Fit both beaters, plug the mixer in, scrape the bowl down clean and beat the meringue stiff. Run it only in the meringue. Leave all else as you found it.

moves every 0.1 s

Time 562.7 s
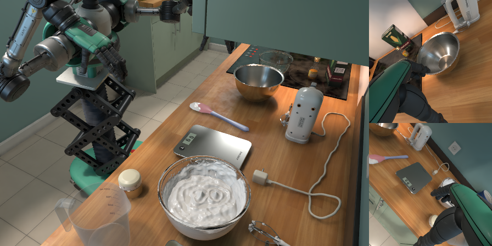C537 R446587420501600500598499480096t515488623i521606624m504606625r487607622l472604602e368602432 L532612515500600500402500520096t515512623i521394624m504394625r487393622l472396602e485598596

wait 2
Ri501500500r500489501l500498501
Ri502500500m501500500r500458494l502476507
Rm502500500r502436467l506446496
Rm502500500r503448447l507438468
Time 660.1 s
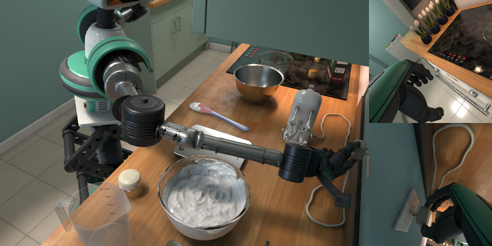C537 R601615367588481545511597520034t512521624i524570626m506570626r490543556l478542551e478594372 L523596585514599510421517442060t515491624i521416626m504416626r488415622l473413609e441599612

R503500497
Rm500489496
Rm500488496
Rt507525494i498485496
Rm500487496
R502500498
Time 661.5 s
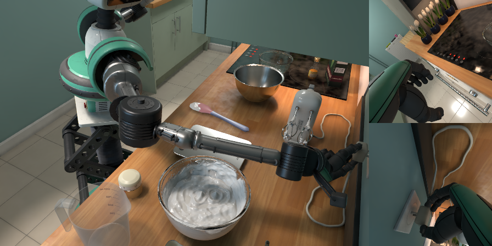C537 R602616366589482541511598519034t514520624i525569626m506570626r490543556l478542551e476594371 L523596585514599510421517442060t515491624i521416626m504416626r488415622l473413609e441599612

hold
hold
hold
R503500499
R505500498
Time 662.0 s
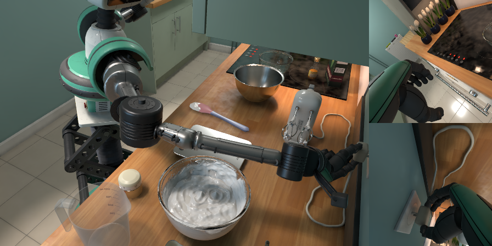C537 R602616366589482541511598519034t513520624i525569626m507570626r490543556l478542551e477594371 L523596585514599510421517442060t515491624i521416626m504416626r488415622l473413609e441599612

R507499497
R510499496
R511499495t508525494m499488496
R511500495
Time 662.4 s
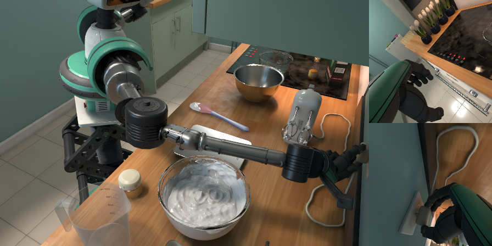C537 R604616365589482542511598519034t512520624i525569626m506570625r490543556l478542551e480596372 L523596585514599510421517442060t515491624i521416626m504416626r488415622l473413609e441599612

R510499494t509526493m500487496
R512500494t505528493i498484496m500486496
R513500494t506529492m501485495
R513499494
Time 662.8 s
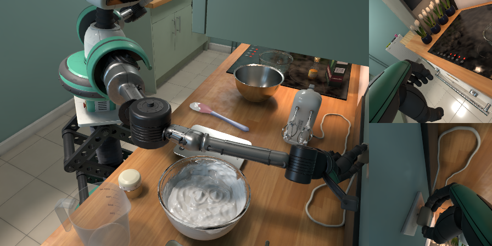C537 R605616364589483542510598519034t510520624i524569626m505570625r490543556l478542551e482597373 L522596585514598510421517442060t515491624i521416626m504416626r488415622l473413609e441599612

hold
Rt508528493
R509499496
R506500498t508527493m500485495
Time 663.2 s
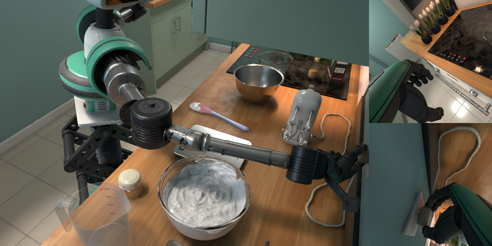C537 R605616364589483542510598519034t509521624i524569626m506571625r490543556l478542551e483597373 L522596585514598510421517442060t515491624i521416626m504416626r488415622l473413609e441599612

R503500499
R502499500t507526494i498485496m500486496
R502499500
hold
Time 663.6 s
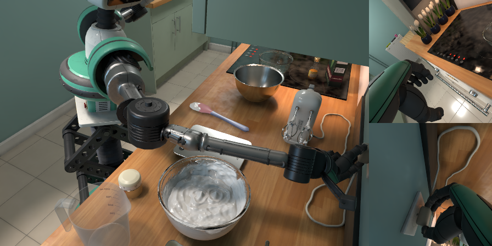C537 R605616364589482541511598519034t511520624i524569626m506570626r490543556l478542551e480596372 L523596585514599510421517442060t515491624i521416626m504416626r488415622l473413609e441599612

Rt505524494i499486496m500487496
Rt505523495i499487497m500488496
Rt505522495m500489496
R504499498i498488497
R505500498t504521496
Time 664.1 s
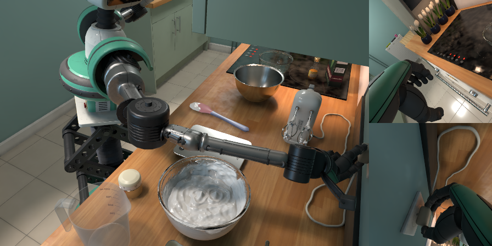C537 R605616364589482541511598519035t511520624i524569626m506570626r490543556l478542551e480596372 L523596585514599510421517442060t515491624i521416626m504416626r488415622l473413609e441599612

R507499497
R509499496
R511499494t505524495i499487497
R512499494t507525494i499486496m500487496
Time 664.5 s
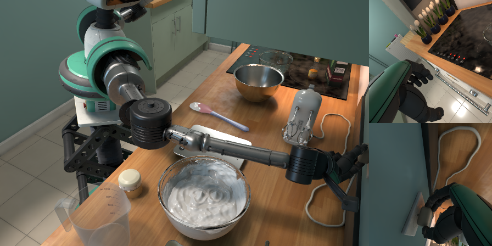C537 R605616364589482542510598519034t509520624i524568626m505570625r490543556l478542551e482597373 L522596585514598510421517442060t515491624i521416626m504416626r488415622l473413609e441599612

R513499493t508527494i499485496
R514499493t508528493m500485496
Rt509530492i498483495m501484495
Rt509531491
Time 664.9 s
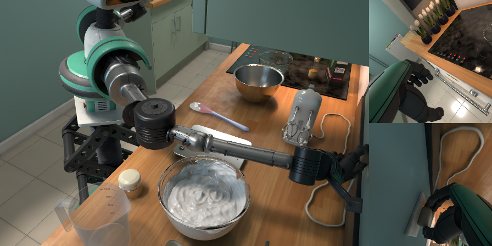C537 R606616364589483542510598520034t508520624i524568626m505570625r490543556l478542551e485599374 L522596585514598510421517442060t515491624i521416626m504416626r488415622l473413609e441599612

Rt509531492
hold
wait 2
R506499497t508528493i499485496m501486496
R502499499t508527493
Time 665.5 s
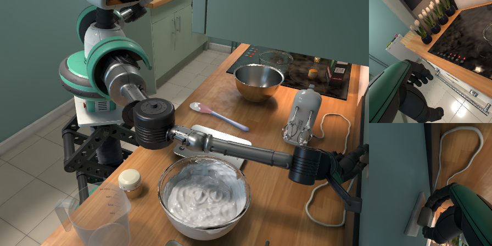C537 R606616364589483542510598519034t509520624i524568626m506570625r490543556l478542551e484598374 L522596585514599510421517442060t515491624i521416626m504416626r488415622l473413609e441599612

R499499501t508526494i499486496
R496500502t507526494m500487496
R496500502t505525494m499488496
Rt504524495i497488497m499489497
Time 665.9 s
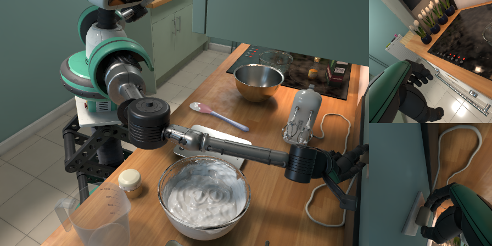C537 R605616364590482541511598519034t512519625i525568626m507569626r490543556l478542551e480596372 L524596585514599510421517442060t515491624i521416626m504416626r488415622l473413609e441599612

R497499501t503522495m499490497
Rt503521495i497489497m500491497
Rt502520496i498489497
Lt500502500i500497500m500499500r500501500
Lt500509501i501490501m500493501r500516495l501507501
Lt500516500i502483500m501485501r501538477l503528495
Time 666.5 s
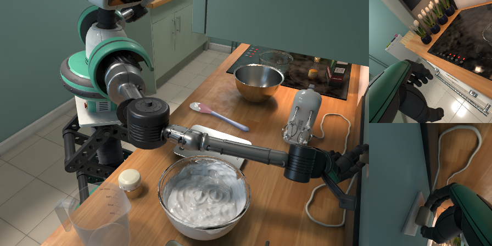C537 R605616364590482540511598519035t512519625i525569626m507569626r490543556l478542551e480596372 L524596585514599510420517442065t515493625i521412626m504414626r488419621l473414610e441599612

Lt500518499i502484499m502481500r502541458l506548473
Lt500513498i502489498m502485499r503527454l505539455
Lr502509470l502518458
Rt501520496 Ll500501476
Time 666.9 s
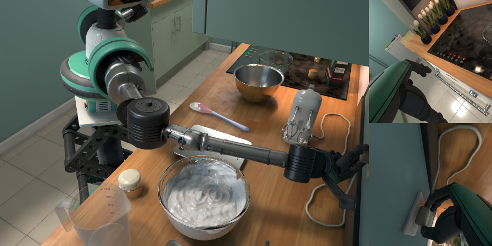C537 R605616364590482540511598519035t512519625i525569626m507569626r490543556l478542551e480596372 L524596585514599510420517442096t515511623i524395625m506395626r490460573l478463569e441599612

Lr500500494l501499492
Rt500515497i499492498m499493498 L498500500500499500500t500498501i500505501m500502500l501500497
Rt500505499i500497499m500498499 L498503501499495500500t500492501i500511501m500508500
Rt500499500i500501500m500501500 L498506502498489500500t500488501i500514501m500511500e502494499
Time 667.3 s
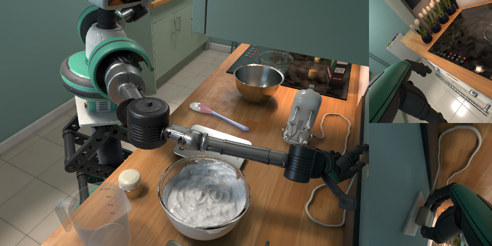C537 R605616364590482540511598519035t512519625i525569626m506569626r490543556l478542551e480596372 L523597585513599510422517439096t515510624i524400625m506397626r490460567l479461560e441599611

Rt500499500i499501500m500502500 L498509504498484501500t500487501i500512500m500511500r500500499e502489499
R497500501t500498500i499502500m500503500 L498511504497481501500i500511500m500511500e503486498
R495500501t500497500i500502500m500503500 L499513504497479501500i500511500m500512500e505486497
R492499502t501495500i500506500m500506500r500499501l500499501 L499513504497479501500t500498498i500511500m500512500e506486496
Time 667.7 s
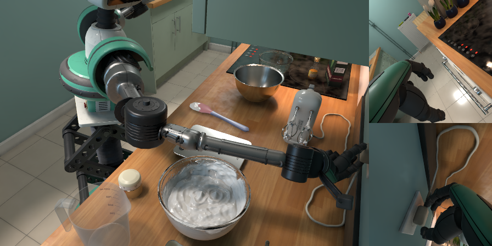C537 R604616365590482541511597519040t511517624i525571626m507572626r490543556l478542551e478595372 L523602587510599509442513420068t515496625i524415626m506411626r490460566l479461560e442593611

R485498504t502494500i500509500m500508500r500497503l500500503 L499513504497479502500t500493499i500506500m500512500e504480496
R480494506500499500500t503498500r500498506l500499503e478492494 L499512504497479501500t500490500i500505500m500505500e501474494
R485483511500496500500i499504499r500499504l501498506e485498496 L498513505497479501500t500489500i500503500m500505500e502474494
R495468516500493500500i499500499r500500503e498502499 L498512504496479501500t500496500i500504499m500503499l500500499e503475491
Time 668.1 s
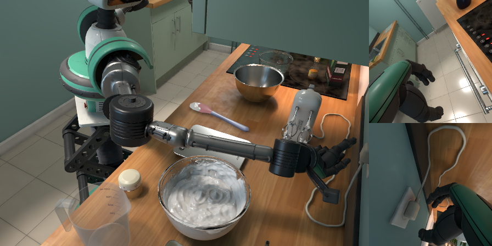C537 R597612368589481543511597519052t514513625i524580626m507580626r490540561l478540555e471592370 L522608588505600507470508405050t515488625i524423626m506421626r490460566l479461560e444584609

R504461519499492500500t501501500r500500502l500500503 L499513504496479501500t501481497i499512498m500512497r500499498l500499498e507478490
R510459523497491500500t501498500i500502500m500502500r500500502l500500502 L500513505497479501500t500498500i500501500m500502500r500499500l500499500e507480490
R514463530492491500500t501493500i500508500m500508499r500500502 L500513505497479502500t501490499i499503500m500504500r500500499l500499500e508484490
R516469536487493501500t500487500i500514500m500513499r500500502 L499512504497479501500t500505501i500494501m500495501r500500501l500500501e509487490
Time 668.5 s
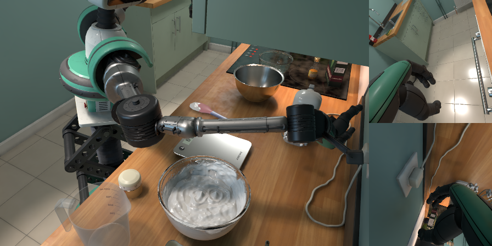C537 R600596379582485555508599515056t515512625i524582625m507582626r490540563l478539559e478594372 L522613590501600503501503400036t515479624i524428625m506428625r490459566l479460559e446575604

R517479543481494501500t500483500i500517500m500517500r500500502l501500501 L498511504497482501500e507490492
R518486548476495500500t500484499i500515500m500515500r500500502 L499507503498487501500e505493494
R519491551473497499500i500510500 L500504502499493500500e504496496
R519493551472498498500i500504500 Le501499499
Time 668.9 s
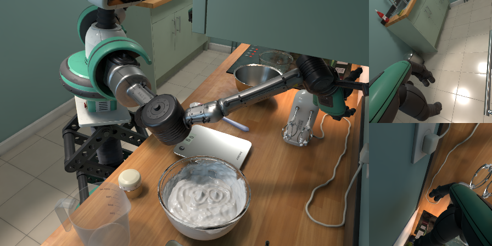C537 R608590399578506563507598483093t515493624i524602625m507601625r490540566l479539560e492598379 L521617591500600500522500402041t515481624i523425625m506425625r490460566l479461560e449572602

R517494552472497496500t500498500
R515496553473497494500
R513496554474498491500
R511497555475498489500
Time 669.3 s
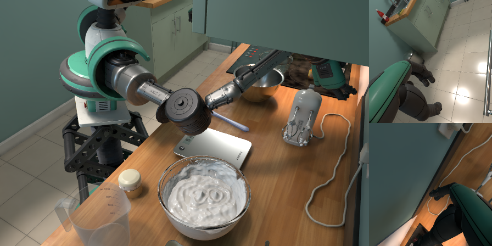C537 R615589422576525559515582445096t515491624i524602625m507602625r490540566l479539560e504599388 L521617592500600500522500402042t515481624i523425625m506424625r490460566l479461560e449572602

R509497555477497487500
R507498555478497486500
R504498555480497484500
R501497555482497483500
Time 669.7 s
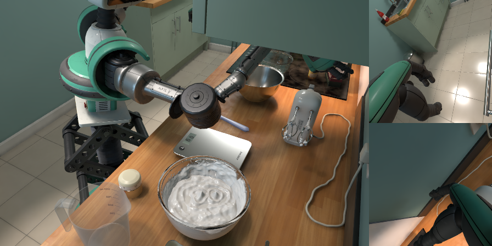C537 R619589446579528554533555423096t515491624i524602625m507602625r490540566l479539560e512601397 L521617592500600500522500402042t515481624i523425625m506424625r490460566l479461560e449572602

R497497555484497482500e512504518
R493496555486497482500e512503519
R489494554489497483500e511505520
R485492552491498484500e511505522
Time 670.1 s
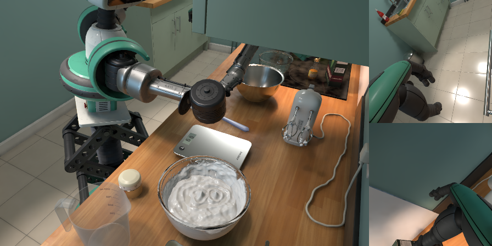C537 R617587471583519552547527416096t515491624i524602625m507602625r490540566l479539560e517603406 L521617592500600500522500402042t515481624i523425625m506424625r490460566l479461560e449572602

R481490550493498485500e510503522
R477488549494498486500e510507525
R474485546496498488500e510511528
R471483543497498490500e509514531
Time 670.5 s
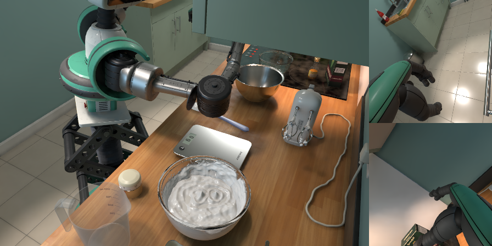C537 R607581492584507553553508416096t515491624i524602625m507602625r490540566l479539560e522606417 L521617592500600500522500402042t515481624i523425625m506424625r490460566l479461560e449572602

R468481540498499493500
R467479537499499494500
R471482531499499495500
R477486524499499497500
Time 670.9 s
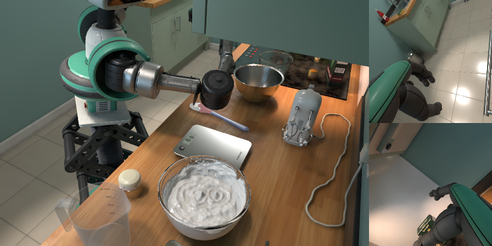C537 R594573508584501555555501416096t515491624i524602625m507602625r490540566l479539560e525607429 L521617592500600500522500402042t515481624i523425625m506424625r490460566l479461560e449572602

R488492513
R497498504500500499500
hold
R500500499
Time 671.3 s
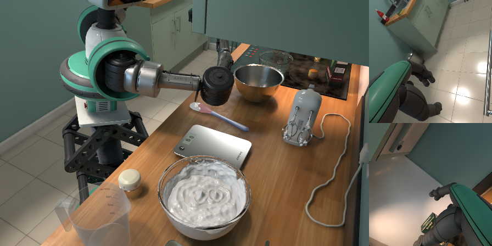C537 R591571512584500555555500416096t515491624i524602625m507602625r490540566l479539560e525607432 L521617592500600500522500402042t515481624i523425625m506424625r490460566l479461560e449572602

hold
hold
B500500498
B498500491
B496499481
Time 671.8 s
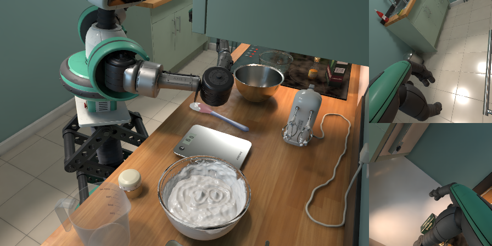C537 R591571510584500554554500416096t515491624i524602625m507602625r490540566l479539560e525607431 L522617591500600500521500402042t515481624i523425625m506424625r490460566l479461560e450572601

B494498471
B493498462
B491498453
B489498445
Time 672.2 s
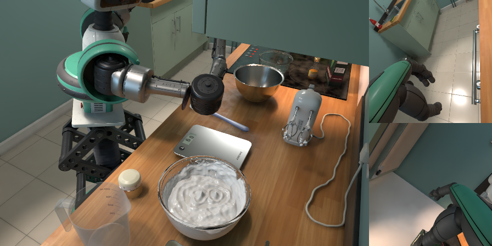C537 R590571489590500544544500410096t515491624i524602625m507602625r490540566l479539560e515607418 L530617577500600500510500400042t515481624i523425625m506424625r490460566l479461560e460572596

B488498439
B487498433
B486497427
B485497423
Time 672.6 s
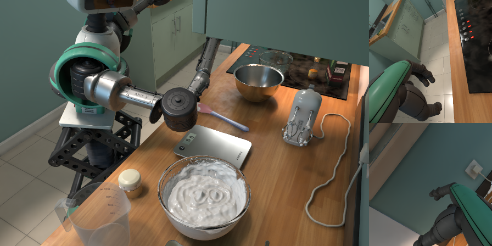C537 R582571453597500525525500403096t515491624i524602625m507602625r490540566l479539560e494607398 L541617550500600500490500401042t515481624i523425625m506424625r490460566l479461560e476572583

B484497421
B484497420
B484497420
B484498421
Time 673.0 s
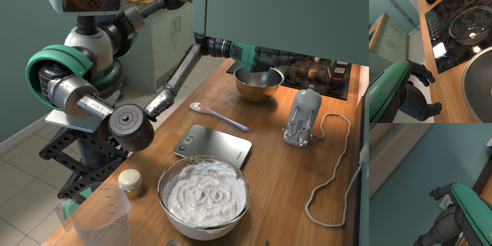C537 R562571411600500502502500400096t515491624i524602625m507602625r490540566l479539560e464607379 L546617516500600500466500406042t515481624i523425625m506424625r490460566l479461560e491572564

B485498423
B486497427
B487497433
B488498439
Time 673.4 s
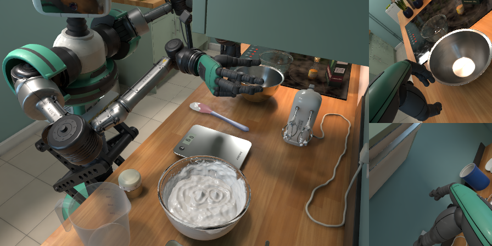C537 R536571379598500479479500402096t515491624i524602625m507602625r490540566l479539560e434607370 L544617485500600500446500416042t515481624i523425625m506424625r490460566l479461560e500572543

B489498445
B491498453
B493498462
B495499471
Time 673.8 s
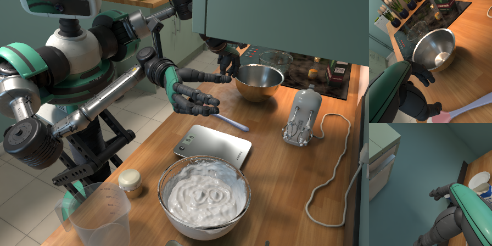C537 R516571361594500465465500406096t515491624i524602625m507602625r490540566l479539560e413607367 L538617465501600500434500425042t515481624i523425625m506424625r490460566l479461560e504572529

B496499480
B498500491
hold
hold
